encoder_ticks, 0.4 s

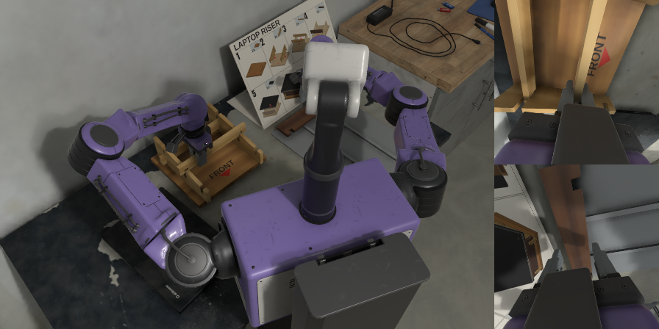R joints 80 33 98 53 -57 -106 120, 640 -265 58, -5 12 -99, -91 -40 0, 58. L joints 120 29 47 98 -45 -73 6, 515 146 83, 0 0 -100, -92 -40 0, 16. Torso joints 649. Base. Camera -364 242 1113, 61 -17 -77, -31 -95 -4
2961,2419,3164,2653,1399,839,3410,58,3408,2380,2585,3159,1536,1218,2120,16,649,0,0,2048

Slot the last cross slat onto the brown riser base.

2961,2419,3164,2653,1399,839,3410,58,3394,2377,2578,3159,1518,1238,2117,0,649,0,0,2048
